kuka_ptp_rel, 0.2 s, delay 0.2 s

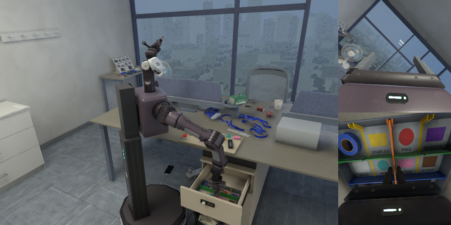R joints 62 49 -123 82 -34 -11 -94, 362 -322 30, 0 0 -100, 59 -81 0, 12. L joints 78 57 -1 133 -2 -108 56, 295 441 999, 56 77 30, 46 -60 65, 110. Torso joints 595. Base. Camera -390 -1376 1179, 35 86 -38, 92 -40 -5

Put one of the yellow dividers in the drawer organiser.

R: PTP_REL {A1 4.51, A2 5.80, A3 0.58, A4 8.03, A5 -4.36, A6 -1.93, A7 0.37}
L: PTP_REL {A1 0.08, A2 -0.01, A3 -0.03, A4 0.00, A5 -0.01, A6 -0.03, A7 -0.02}
